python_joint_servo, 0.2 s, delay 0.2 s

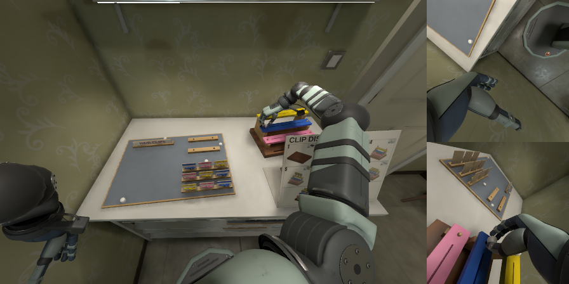R joints 124 54 8 46 -7 -77 -97, 511 -519 137, 0 -1 -100, 48 88 0, 12, tips 12 26 105, 20 50 106, 5 52 106, -8 35 50. L joints 162 23 41 133 70 -51 -32, 265 248 226, -71 44 -55, -62 0 79, 81, tips 13 10 103, 18 -89 104, 3 -90 105, -11 -90 102. Torso joints 713. Base. Head -26 47. Camera 126 -37 606, 61 -29 -73, -43 -90 0
right.servo_j([2.171, 0.936, 0.135, 0.810, -0.120, -1.339, -1.695])
right.gripper.move(0.012)
right.move_thumb(0.012, 0.026, 0.105)
right.move_index(0.020, 0.050, 0.106)
right.move_middle(0.005, 0.052, 0.106)
right.move_ring(-0.008, 0.035, 0.050)
left.servo_j([2.830, 0.407, 0.709, 2.325, 1.225, -0.889, -0.554])
left.gripper.move(0.081)
left.move_thumb(0.013, 0.010, 0.103)
left.move_index(0.018, -0.089, 0.104)
left.move_middle(0.003, -0.090, 0.105)
left.move_ring(-0.011, -0.090, 0.102)
torso.move(0.713)
base.move(0.000, 0.000, 0.000)
head.move(-0.449, 0.821)

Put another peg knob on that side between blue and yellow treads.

right.servo_j([2.172, 0.942, 0.134, 0.819, -0.124, -1.329, -1.698])
right.gripper.move(0.000)
right.move_thumb(0.013, 0.035, 0.102)
right.move_index(0.020, 0.048, 0.105)
right.move_middle(0.005, 0.049, 0.105)
